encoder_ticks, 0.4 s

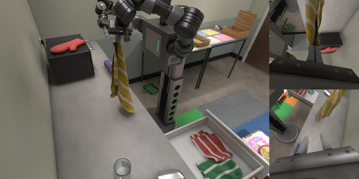R joints 120 46 -83 116 -59 38 57, 442 -127 1311, 0 65 -76, 78 47 40, 40. L joints 143 39 -111 86 -68 63 50, 496 212 1411, -1 -60 -80, 96 -24 16, 2. Torso joints 807. Camera 780 1005 1739, -34 -70 -63, -90 44 0
3416,2573,1099,3371,1380,2478,2694,40,3677,2487,785,3028,1270,2767,2620,2,807

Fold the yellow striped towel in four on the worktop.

3348,2641,1120,3417,1434,2449,2805,40,3736,2438,705,2993,1273,2821,2449,2,807
